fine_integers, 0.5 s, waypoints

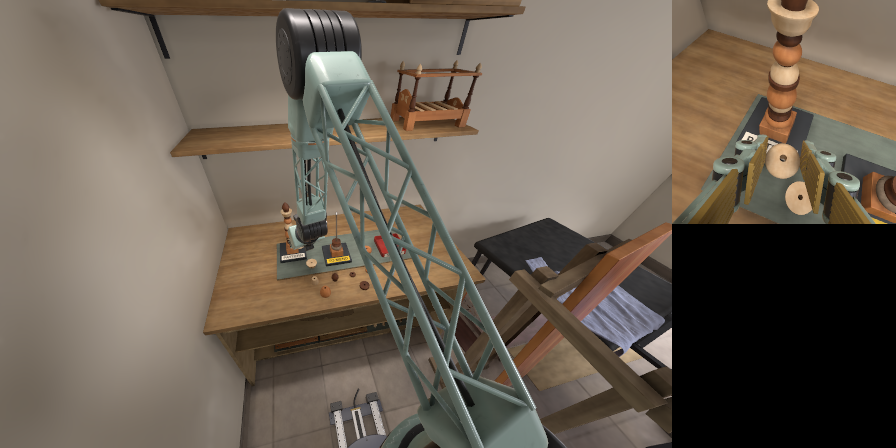R 863 185 190, 63 13 -77, 22 -98 1, 42. Base. Camera 64 191 934, 76 -17 -63, -22 -98 0
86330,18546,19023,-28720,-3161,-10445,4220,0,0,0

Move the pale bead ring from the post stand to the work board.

85486,23865,8023,-28345,-4057,-10343,3268,38,-3,1
